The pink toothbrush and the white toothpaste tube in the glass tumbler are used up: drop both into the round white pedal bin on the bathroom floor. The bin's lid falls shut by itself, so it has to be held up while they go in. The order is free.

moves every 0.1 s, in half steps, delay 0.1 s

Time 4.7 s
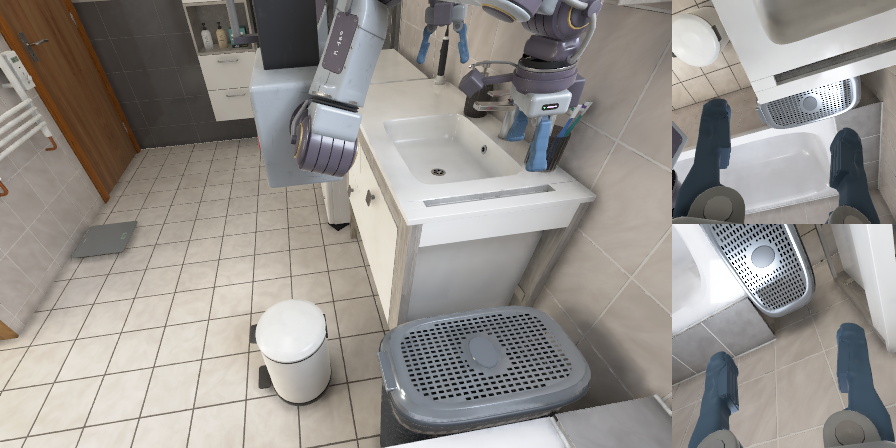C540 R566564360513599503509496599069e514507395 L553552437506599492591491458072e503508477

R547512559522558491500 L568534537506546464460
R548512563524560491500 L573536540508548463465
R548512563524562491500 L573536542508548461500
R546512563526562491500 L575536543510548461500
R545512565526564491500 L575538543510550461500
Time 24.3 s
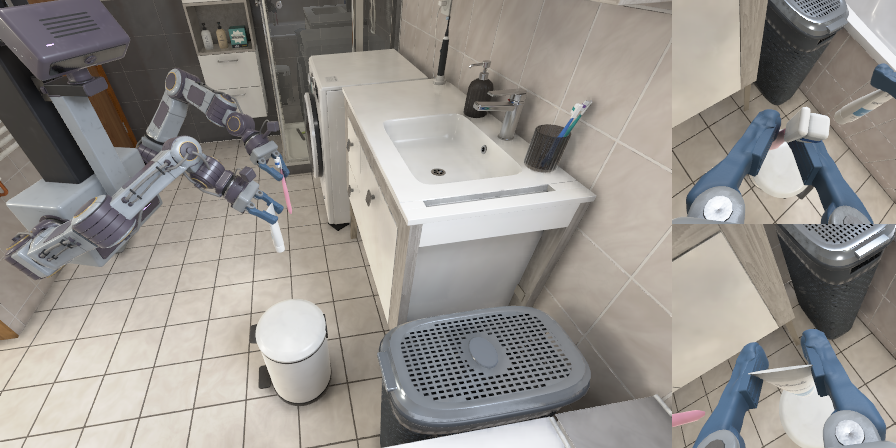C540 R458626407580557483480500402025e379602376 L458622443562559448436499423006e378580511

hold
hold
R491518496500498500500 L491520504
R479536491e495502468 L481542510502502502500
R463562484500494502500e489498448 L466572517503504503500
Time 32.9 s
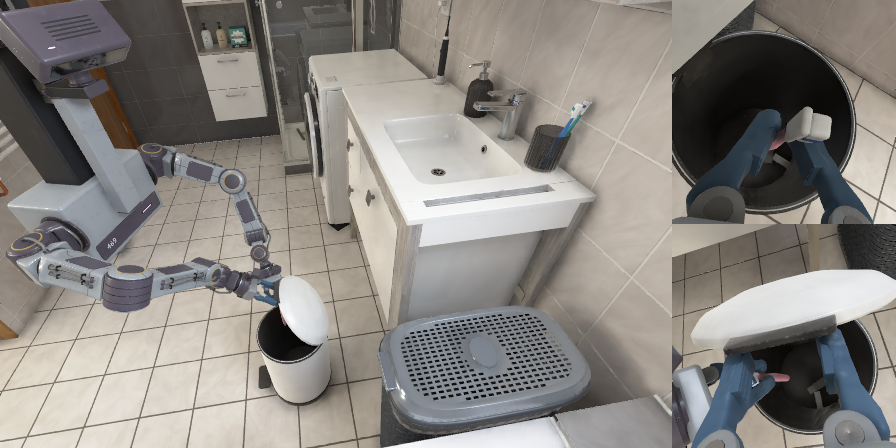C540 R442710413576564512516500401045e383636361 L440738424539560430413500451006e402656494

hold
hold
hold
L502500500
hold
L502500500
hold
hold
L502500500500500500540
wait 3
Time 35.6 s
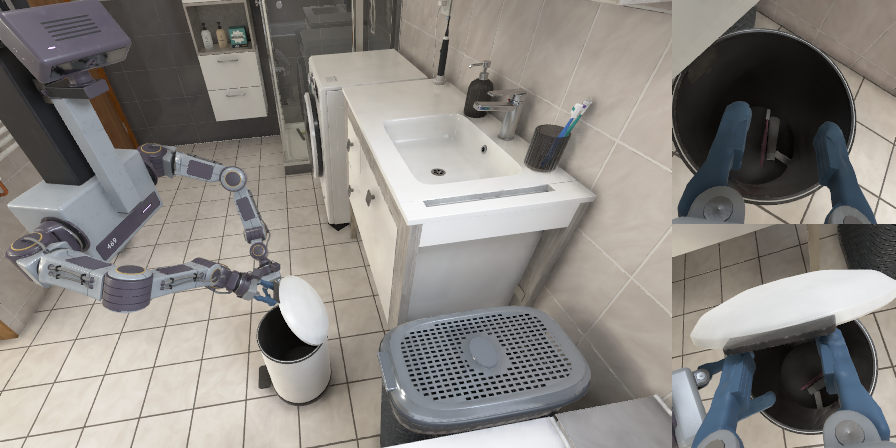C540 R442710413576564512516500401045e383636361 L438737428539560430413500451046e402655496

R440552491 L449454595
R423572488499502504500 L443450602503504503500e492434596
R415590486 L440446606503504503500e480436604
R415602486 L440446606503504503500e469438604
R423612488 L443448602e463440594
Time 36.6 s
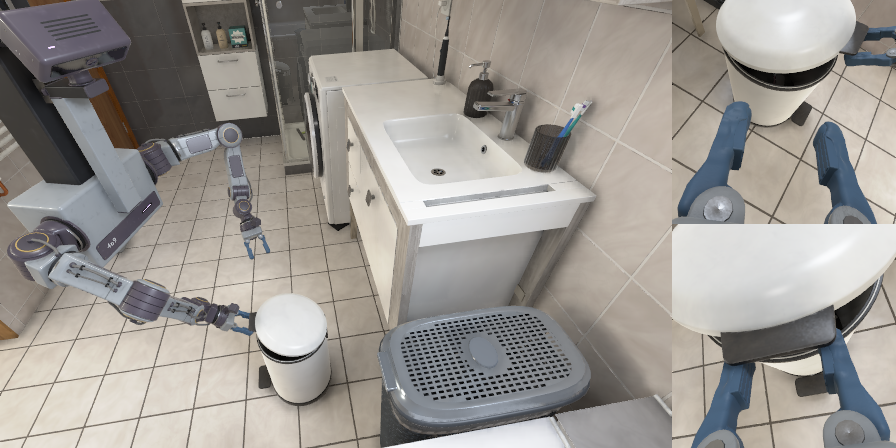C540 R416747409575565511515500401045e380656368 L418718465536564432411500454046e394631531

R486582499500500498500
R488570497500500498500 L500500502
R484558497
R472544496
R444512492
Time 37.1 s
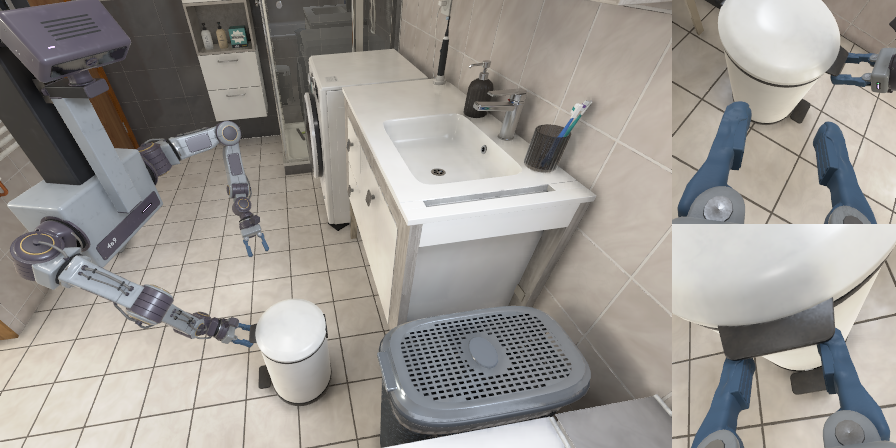C540 R413763408576564512516500401045e374670376 L417718466535564432411500454046e393630533

R413482487
R391460483
R388452480
R404458481
R428468484
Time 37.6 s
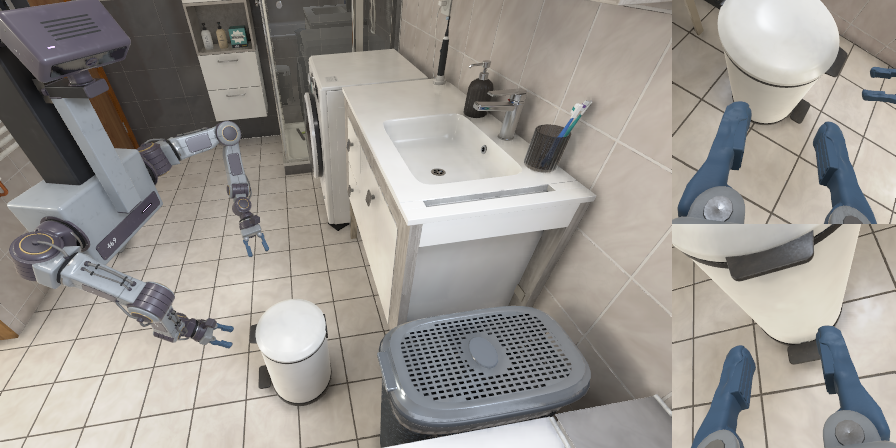C540 R394759406575565512516500401045e375668377 L417718466535564432411500454046e393630533

R457480489
hold
hold
hold
hold
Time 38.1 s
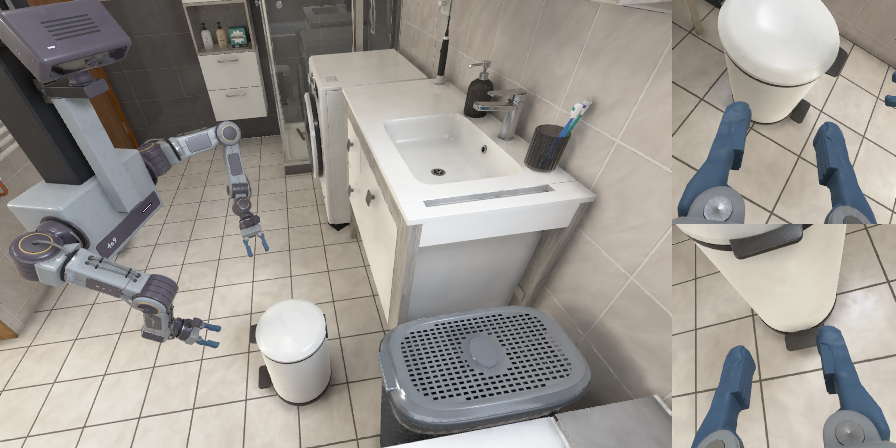C540 R387755404576564512516500401045e376667381 L417718466535564432411500454046e393630533

hold
hold
hold
hold
hold
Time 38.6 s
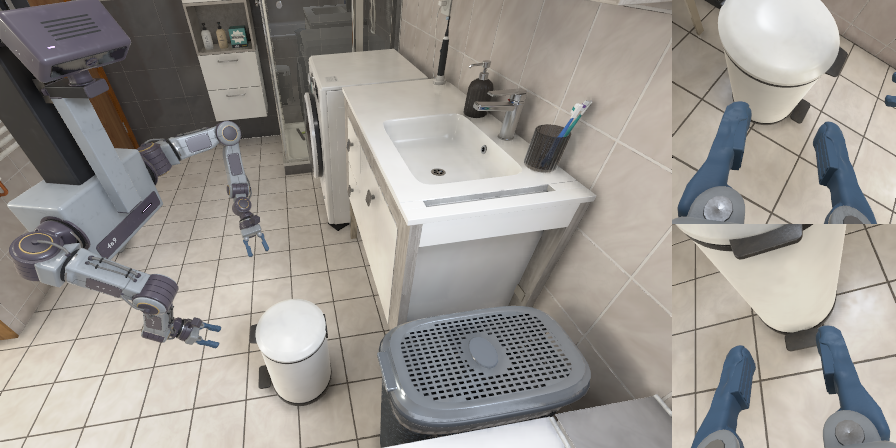C540 R387755404576564512516500401045e376667381 L417718466535564432411500454046e393630533

hold
hold
hold
hold
hold
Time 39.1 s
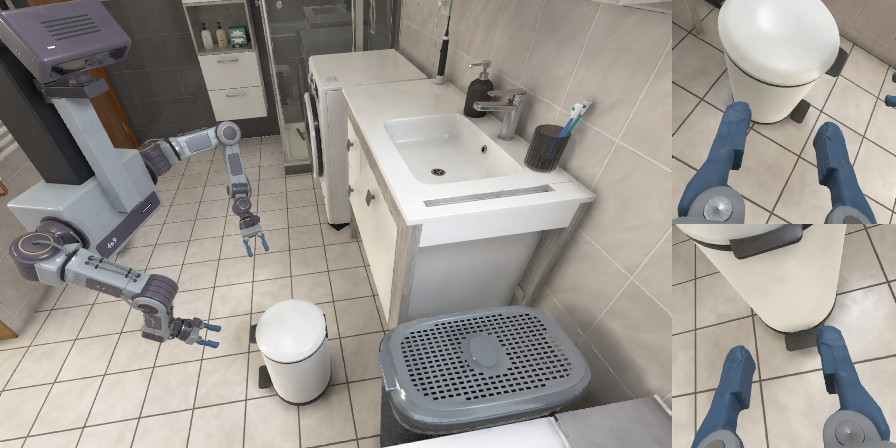C540 R387755404576564512516500401045e376667381 L417718466535564432411500454046e393630533

done
